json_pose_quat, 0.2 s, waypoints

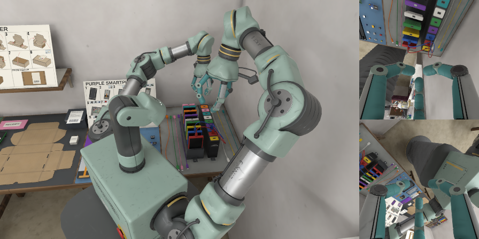R 323 2 564, -26 2 -97, -96 10 26, 43, tips 0 -30 147, 26 15 146, -26 15 147. L 554 246 369, -9 -23 -97, 98 16 -13, 19, tips 0 17 133, 15 -9 133, -15 -9 133. Base. Camera -135 -376 1002, 49 57 -66, 77 -64 2
{"right": {"position": [0.323, 0.002, 0.564], "rotation": [0.090, 0.664, -0.737, -0.094], "gripper": 0.043, "thumb": [0.000, -0.030, 0.147], "index": [0.026, 0.015, 0.146], "middle": [-0.026, 0.015, 0.147]}, "left": {"position": [0.554, 0.246, 0.369], "rotation": [0.041, 0.636, 0.762, -0.117], "gripper": 0.019, "thumb": [0.000, 0.017, 0.133], "index": [0.015, -0.009, 0.133], "middle": [-0.015, -0.009, 0.133]}, "base": [0.000, 0.000, 0.000]}

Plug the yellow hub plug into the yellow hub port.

{"right": {"position": [0.322, 0.002, 0.564], "rotation": [0.090, 0.664, -0.737, -0.093], "gripper": 0.044, "middle": [-0.026, 0.015, 0.146]}, "left": {"position": [0.553, 0.246, 0.370], "rotation": [0.042, 0.635, 0.762, -0.116], "middle": [-0.016, -0.009, 0.133]}, "base": [-0.001, -0.004, -0.096]}
